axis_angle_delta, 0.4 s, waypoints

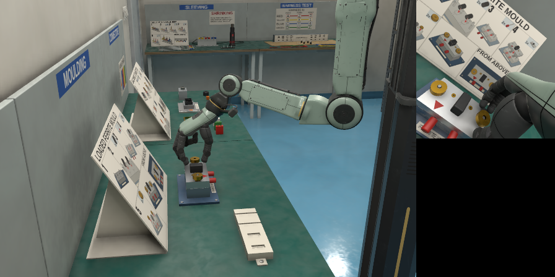R 507 33 85, 0 0 -100, 94 34 0, 40, tips 19 25 149, 31 84 150, 8 85 150, -13 50 72. Base. Camera 176 1168 597, 23 -91 -35, -97 -24 -1

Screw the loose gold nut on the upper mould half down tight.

position: 0.4 0.1 0.0; rotation: 0.83 -0.29 0.47 0.1; gripper: 4.1; thumb: 0.0 0.1 0.0; index: -0.1 0.2 0.0; middle: 0.0 0.1 0.0; ring: 0.0 -0.2 0.7
base: 0.0 0.0 0.0
